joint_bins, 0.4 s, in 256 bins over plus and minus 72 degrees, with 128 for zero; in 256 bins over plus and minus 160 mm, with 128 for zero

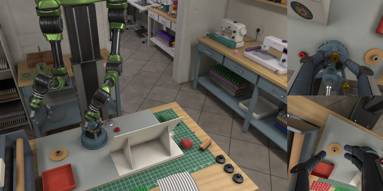R joints 21 3 122 -25 -92 -147, 451 -410 1085, -1 0 -100, -47 88 1, 45, tips 0 -32 145, 12 30 146, -12 30 146. L joints -31 32 66 32 -74 124, 580 -142 1003, -1 1 -100, 9 -100 -1, 15, tips 0 18 144, 12 -15 146, -12 -15 146. Torso joints 780. Base. Camera 1696 -335 1971, -76 35 -55, 42 91 0

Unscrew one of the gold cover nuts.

128 128 128 128 128 128 91 128 128 128 128 128 128 128 128 128 123 123 136 93 143 188 4 128 135 130 128 122 130 128 122 130 128 128 128 128
